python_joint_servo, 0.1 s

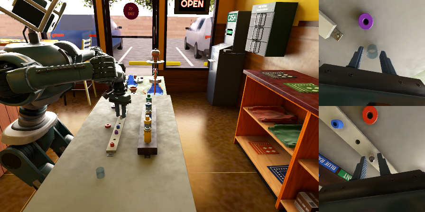R joints 98 -1 -110 96 -83 69 34, 354 78 38, 0 0 -100, -87 49 0, 28. L joints 73 80 -87 131 78 -81 -96, 320 309 31, 0 0 -100, -53 85 0, 43. Torso joints 376. Base. Camera 530 -881 506, 3 92 -40, 100 -2 2
right.servo_j([1.718, -0.022, -1.917, 1.678, -1.453, 1.212, 0.589])
right.gripper.move(0.028)
left.servo_j([1.266, 1.389, -1.527, 2.285, 1.357, -1.415, -1.670])
left.gripper.move(0.043)
torso.move(0.376)
base.move(0.000, 0.000, 0.000)

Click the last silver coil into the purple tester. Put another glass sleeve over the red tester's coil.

right.servo_j([1.704, -0.026, -1.931, 1.673, -1.468, 1.200, 0.593])
left.servo_j([1.249, 1.386, -1.536, 2.279, 1.337, -1.396, -1.668])
